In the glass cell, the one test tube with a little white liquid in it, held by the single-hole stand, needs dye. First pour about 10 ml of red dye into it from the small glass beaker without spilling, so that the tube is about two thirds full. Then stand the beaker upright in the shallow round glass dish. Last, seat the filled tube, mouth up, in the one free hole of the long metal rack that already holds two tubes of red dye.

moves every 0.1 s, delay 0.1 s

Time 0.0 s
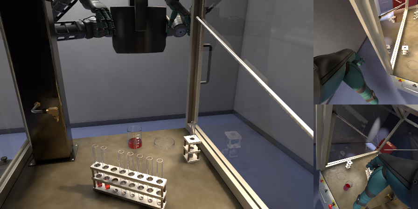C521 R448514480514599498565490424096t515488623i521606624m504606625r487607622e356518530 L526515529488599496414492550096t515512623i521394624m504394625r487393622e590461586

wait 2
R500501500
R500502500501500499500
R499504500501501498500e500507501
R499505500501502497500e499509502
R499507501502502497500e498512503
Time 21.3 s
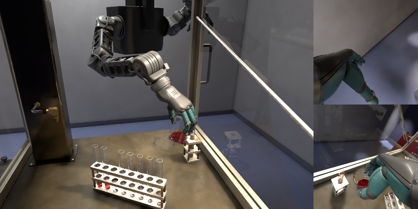C521 R519582412516597520576501435051t516514624i521580625m504580625r488574622e441545489 L558515565491599491400492503096t515512623i521394624m504394625r487393622e587461646

R489508503513500489500
R489514518512500490500
R488520533511500491500
R488522543510500492500
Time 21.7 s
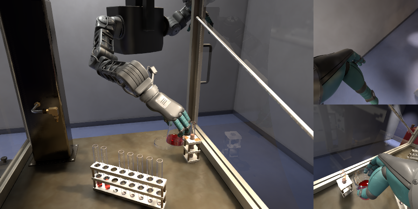C521 R515586416530588537576501435051t516514624i521580625m504580625r488574622e436551492 L558515565491599491400492503096t515512623i521394624m504394625r487393622e587461646

R488521546509499492500e460536522
R489518547506499494500e460531523
R490516548504499497500e460526524
R490516549
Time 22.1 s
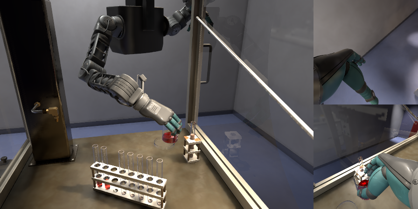C521 R511594435537581545577501436051t516514624i521580625m504580625r488574622e419565501 L558515565491599491400492503096t515512623i521394624m504394625r487393622e587461646

R490516546
R493518534
R496518520
R499512508501499499500t502543486r501497500
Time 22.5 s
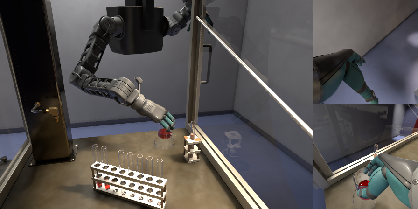C521 R507601452537580546577501436051t516514624i521580625m504580625r488574622e408571510 L558515565491599491400491503096t515512623i521394624m504394625r487393622e587461646

hold
hold
Rr500498500
hold
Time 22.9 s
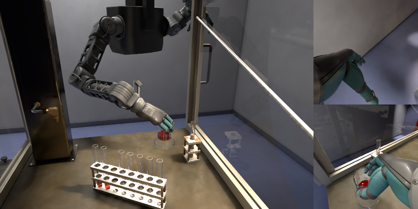C521 R507603453538580547577501437051t516514624i521580625m504580625r488574622e408571510 L558515565491599491400492503096t515512623i521394624m504394625r487393622e587461646

hold
hold
hold
hold
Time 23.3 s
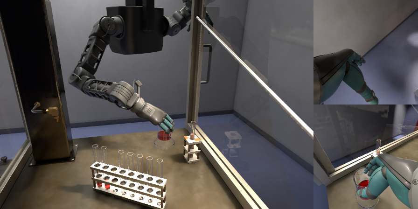C521 R507604453537580547577501437051t515514624i521580625m504580625r488574622e408571510 L558515565491599491400492503096t515512623i521394624m504394625r487393622e587461646

hold
hold
hold
hold
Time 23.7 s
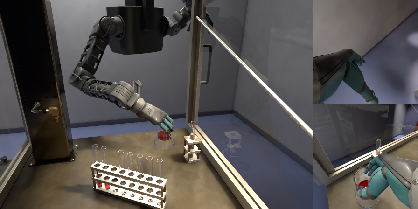C521 R507604453537580547577501437051t515514624i521580625m504580625r488574622e408571510 L558515565491599491400492503096t515512623i521394624m504394625r487393622e587461646

hold
hold
R500507500498500501500
R500514499497500501500
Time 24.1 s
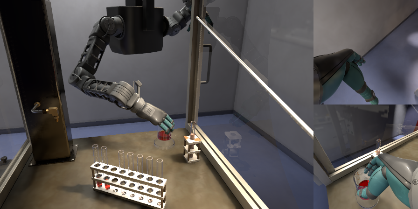C521 R507604453537580547577501437051t515514624i521580625m504580625r488574622e408571510 L558515565491599491400492503096t515512623i521394624m504394625r487393622e587461646

R500517500
R500513500499500500500
R500509500
R500507499
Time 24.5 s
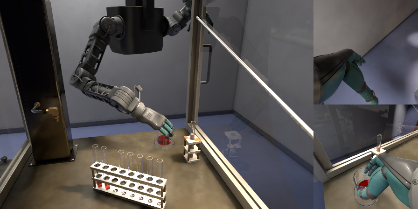C521 R507610453537581545578500437051t515514624i521580625m504580625r488574622e409573511 L558515565491599491400492503096t515512623i521394624m504394625r487393622e587461646

hold
hold
hold
Rt500533492i498480497m501488498r501499499
